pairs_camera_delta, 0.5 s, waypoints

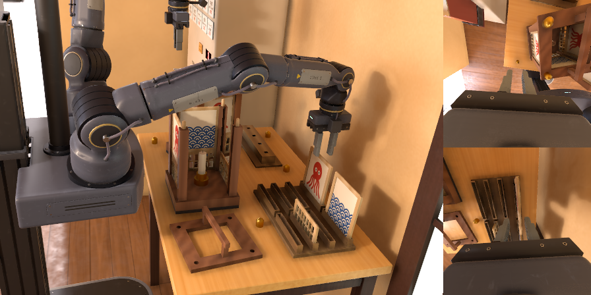R 293 10 1309, -7 90 44, 96 -6 27, 32. L -152 -354 1579, -6 89 45, 32 44 -84, 20. Base. Camera 756, 6 -89 -44

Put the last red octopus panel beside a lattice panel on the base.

R: position x=-3 y=+35 z=+18 rotation rx=+0.2 ry=+0.7 rz=-0.3 | L: position x=+0 y=+0 z=+0 | base forward=+0 left=+0 turn_left=+0.0
